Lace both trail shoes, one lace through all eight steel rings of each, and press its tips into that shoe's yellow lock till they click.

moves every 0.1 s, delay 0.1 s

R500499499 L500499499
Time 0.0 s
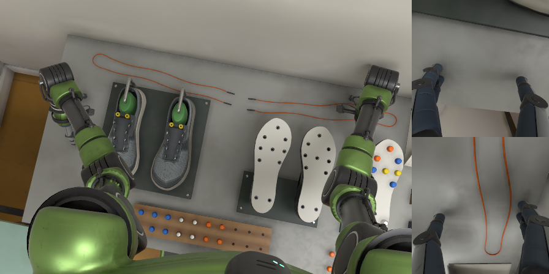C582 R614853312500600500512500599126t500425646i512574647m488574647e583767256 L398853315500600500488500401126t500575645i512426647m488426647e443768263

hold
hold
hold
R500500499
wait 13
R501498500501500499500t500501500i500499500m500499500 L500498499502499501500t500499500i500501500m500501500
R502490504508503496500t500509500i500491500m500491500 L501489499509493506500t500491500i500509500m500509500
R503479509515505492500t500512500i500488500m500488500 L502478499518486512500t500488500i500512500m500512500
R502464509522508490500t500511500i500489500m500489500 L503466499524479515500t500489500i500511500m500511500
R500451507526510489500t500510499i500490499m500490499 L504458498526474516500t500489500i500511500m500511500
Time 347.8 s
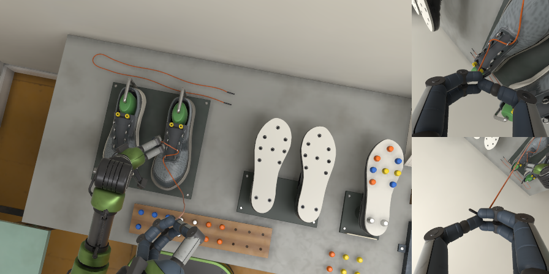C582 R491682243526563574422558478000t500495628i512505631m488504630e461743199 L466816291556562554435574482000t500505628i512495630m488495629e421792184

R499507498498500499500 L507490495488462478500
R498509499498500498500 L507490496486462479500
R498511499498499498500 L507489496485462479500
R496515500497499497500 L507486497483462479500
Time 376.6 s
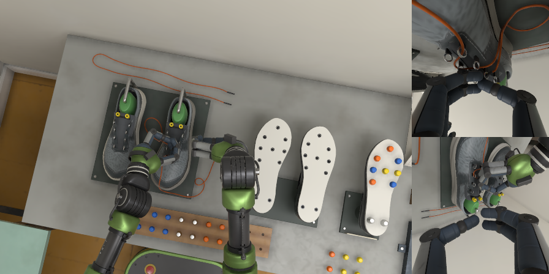C582 R496806291436568535423441474003t500490629i512509631m488509631e522785185 L475831295561557556438490578000t500505628i512495631m488496630e418793171

hold
R507494497497508512500t500499500i500501500m500501500 L503499495504509503500
R515490495494517524500 L507498492506516504500i500502499
R521486493492523534500 L513494490505515499500t500498499i500503499m500502499
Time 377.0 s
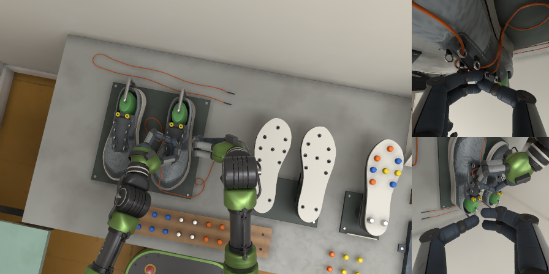C582 R498805291431562538429432482004t500489629i512510631m488510631e523785184 L476831294564557552445486582000t500504628i512495631m488496630e417793171

R522485493492524536500i500501500 L518489490500509491500
R522484493492524536500 L517484491494503482500t500499500i500502499m500501500
R521484493492524536500 L513481493489500476500
R520484493491524536500 L509476495487499472500
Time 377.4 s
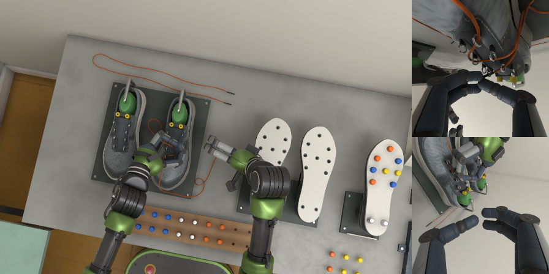C582 R505799289424535555462408507005t500489629i512510631m488510631e528787178 L482827291576547546449498586000t500505629i512495631m488496631e417794170

R519484492490524536500 L508471496486500470500m500501499
R517483491488522537500 L507466497485500470500
R515481491486520537500 L505461498484501471500
R512480490484518538500 L502455500483503472500
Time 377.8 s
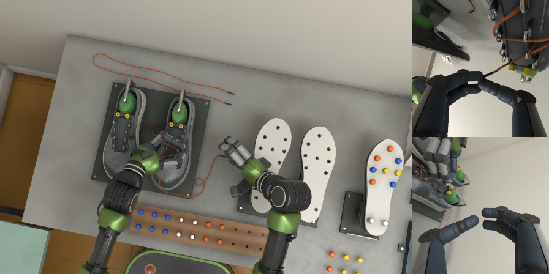C582 R512793287431513571508404525005t500489629i512511631m488510631e530790171 L485816290588525540454530583000t500505629i512495631m488495630e417793171

R510479489483516537500 L499449502483507473500
R508479488481513538500 L498442503482512477500
R505477488480510538500 L499436503483517482500
R502477487479507538500 L505433501485523490500
